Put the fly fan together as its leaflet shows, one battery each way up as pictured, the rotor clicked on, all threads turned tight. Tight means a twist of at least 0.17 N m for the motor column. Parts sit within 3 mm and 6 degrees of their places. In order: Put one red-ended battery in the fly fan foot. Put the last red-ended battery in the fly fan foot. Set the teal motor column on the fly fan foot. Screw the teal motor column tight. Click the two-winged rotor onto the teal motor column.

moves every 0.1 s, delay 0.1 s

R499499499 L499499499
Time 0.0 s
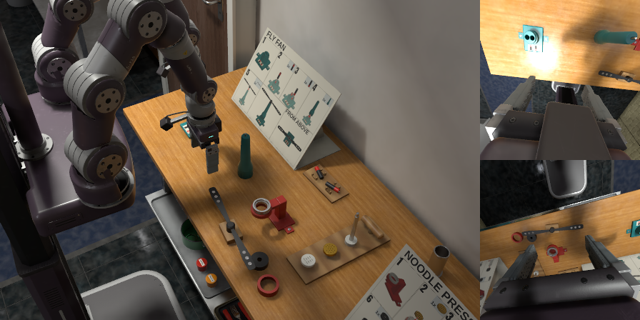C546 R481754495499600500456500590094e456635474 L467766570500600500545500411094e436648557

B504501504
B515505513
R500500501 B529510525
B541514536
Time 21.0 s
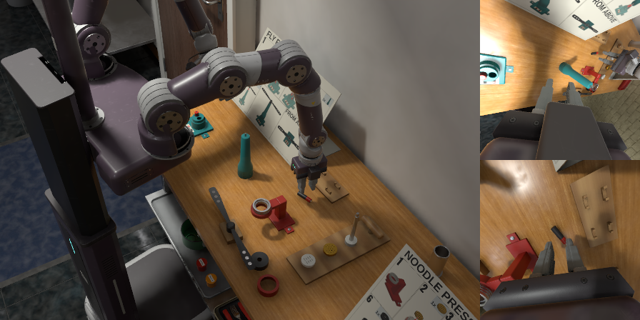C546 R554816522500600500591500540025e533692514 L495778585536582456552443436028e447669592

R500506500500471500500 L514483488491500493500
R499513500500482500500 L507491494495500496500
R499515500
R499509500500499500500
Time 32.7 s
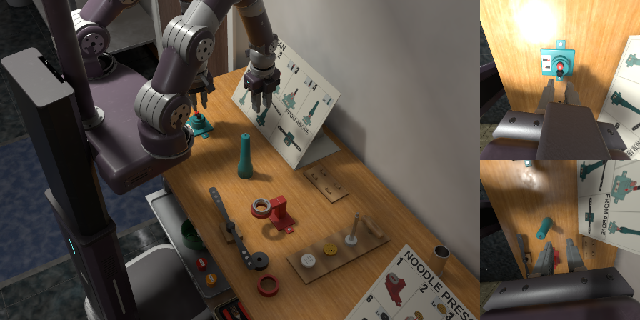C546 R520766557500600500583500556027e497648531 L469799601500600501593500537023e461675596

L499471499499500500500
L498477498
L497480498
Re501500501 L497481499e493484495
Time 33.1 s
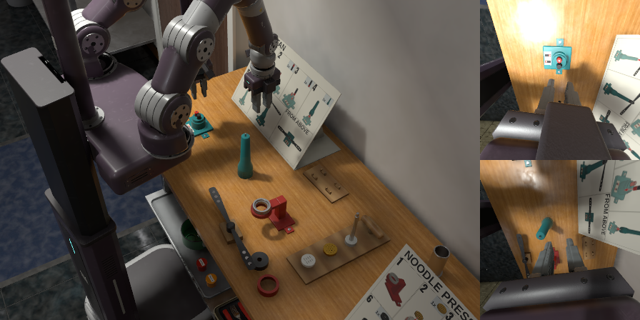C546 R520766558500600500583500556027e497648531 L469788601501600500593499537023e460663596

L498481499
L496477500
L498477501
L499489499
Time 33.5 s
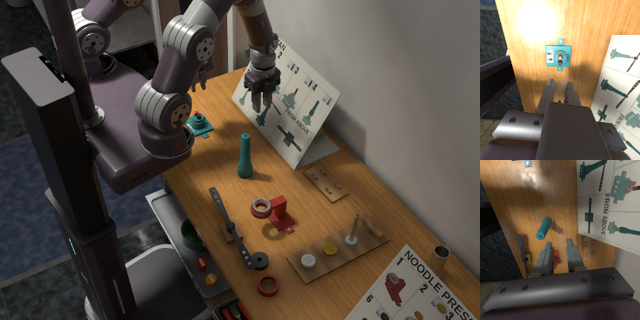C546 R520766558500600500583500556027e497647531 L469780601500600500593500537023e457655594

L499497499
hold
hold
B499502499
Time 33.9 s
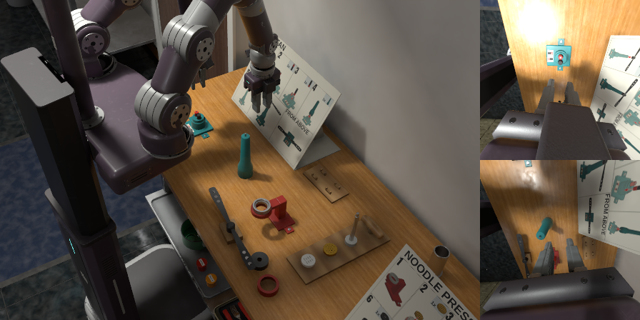C546 R520766558500600500583500556027e497648531 L469778601500600500593500537023e456653593

B495509494
B488521486
B481534477
B475544470
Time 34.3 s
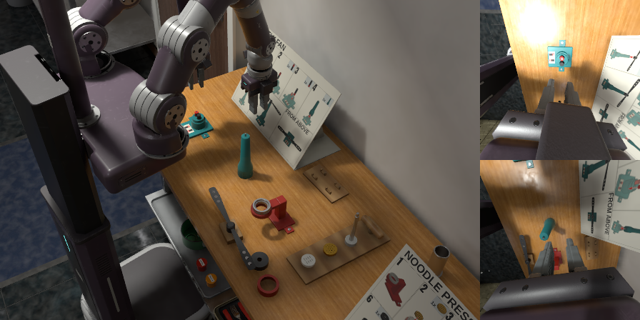C546 R516766557499600500585501553027e492647531 L466778602499600500594500534023e453653594

B472550467
B472551467
B474548469
B478540473
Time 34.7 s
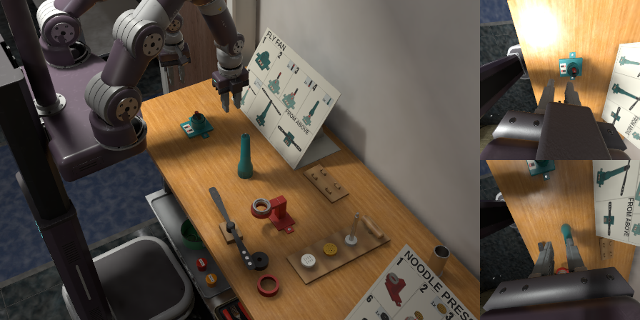C546 R495765557500600500589500545027e472647534 L450778607500600500597500525023e439653600

B484528480
B492515489
hold
hold
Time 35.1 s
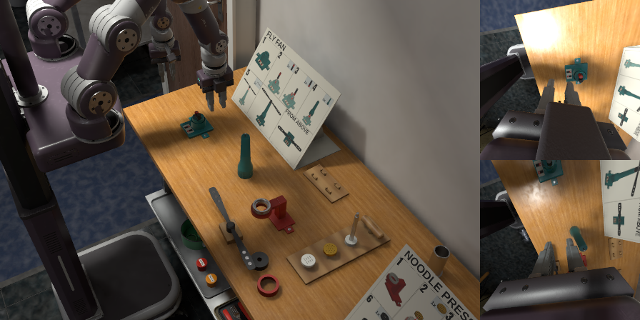C546 R486765558500600500591500540027e460648536 L444778610500600500598500520023e430653604

hold
hold
hold
hold
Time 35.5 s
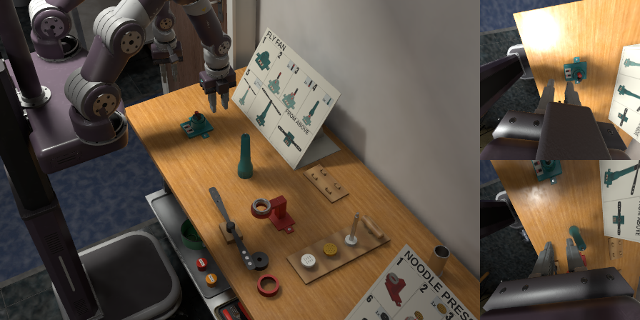C546 R488766558500600500591500541027e460648536 L445778610500600500598500520023e430653604

hold
hold
R501500499500498500540 L499499500
R501500498500490500540 L490497505
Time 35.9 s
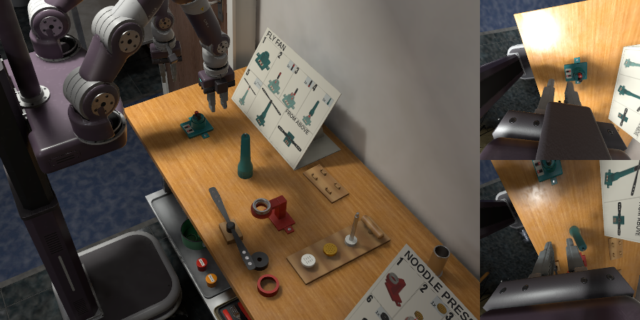C546 R487766558500600500591500541027e460647536 L445778610500600500598500520023e430653604

R502500498500480500532 L480494511
R504500497500471500500 L470490518
R506501497500466500500 L462488523
R507501496500465499500 L457488525
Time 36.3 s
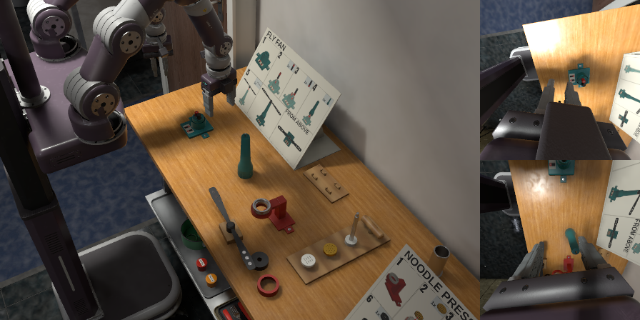C546 R489766557500600500573500569070e461648536 L436775616500600500598500520023e426650609

R507501496500465499500 L455488526
R507501496500465500500 L455487527
R507501496500465500500 L455486527
R507501496500464499500 L459486526
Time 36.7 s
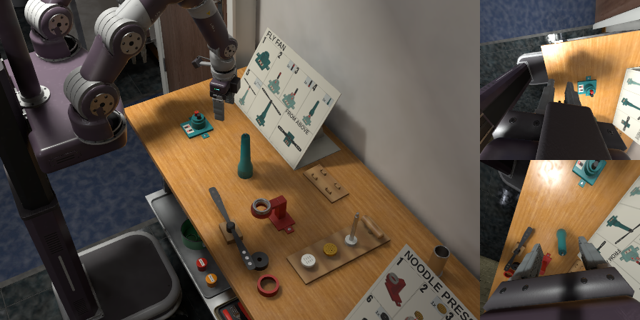C546 R493767556499600500529500596070e463649535 L417771627500600500598500520023e413645619

R507501496500464499500 L464487524
R507501496500465500500 L473489518
R507502496499465500500 L483491513
R508502496500465499500 L492493507
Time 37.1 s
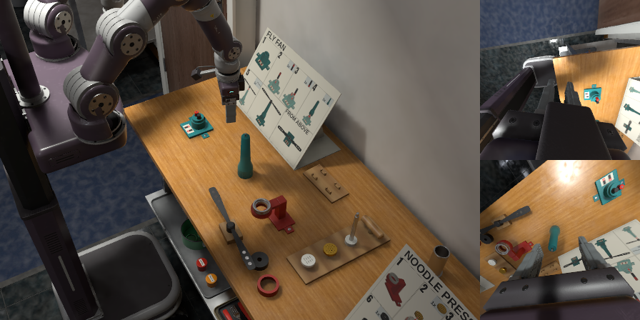C546 R496768555500600500476500597070e465651534 L402767635500600500598500520023e398641626

R507501496500464500500
R507501495500464500500
R507501495500465499500
R507501496500465499500 L499500499
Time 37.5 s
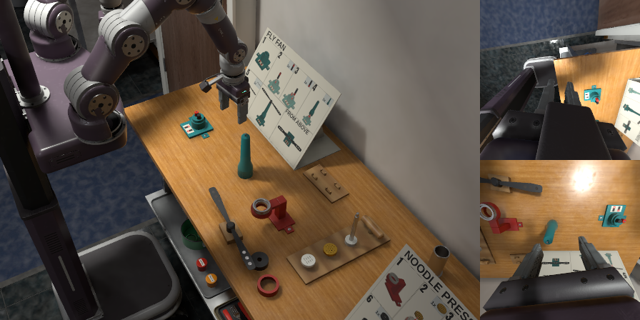C546 R499769553499600500430499571070e467652533 L402766637500600500598500520023e396640626

R507501496500464499500
R507501496500464500500
R507501496500465500500
R507501496500465499500
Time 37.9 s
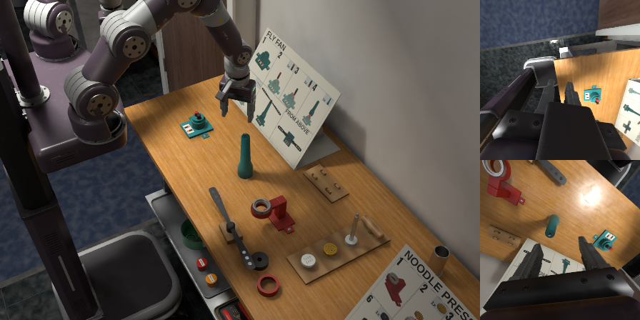C546 R502770552499600500403499526070e469653532 L401766637500600500598500520023e396640626

R507501496500465499500
R507501496499465499500
R507501496499464500500
R507501496500464500500
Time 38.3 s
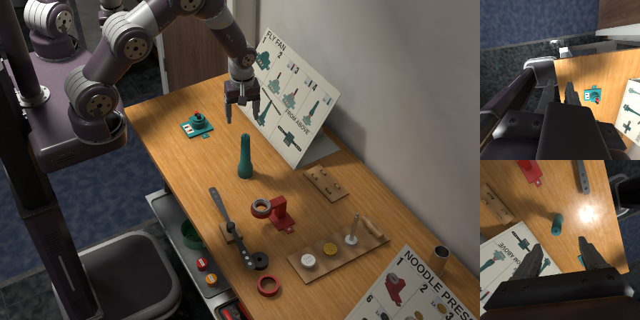C546 R505771551500600500404500473070e471655531 L401766637500600500598500520023e396640626

R507503496501465499500
R506508496500468499500
R505513497500473500500
R503517498500484500500
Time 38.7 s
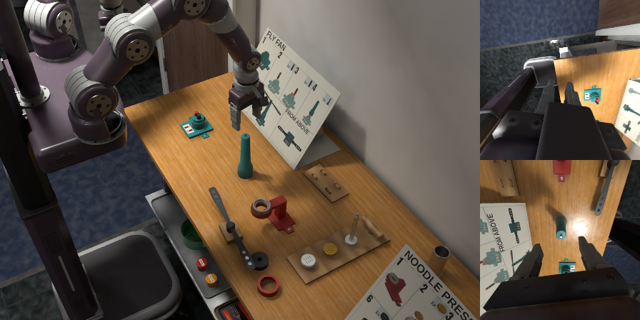C546 R509773549500600500428500430070e473657530 L401766637500600500598500520023e396640626

R501517498500494499500
R500510499
R499503499
hold
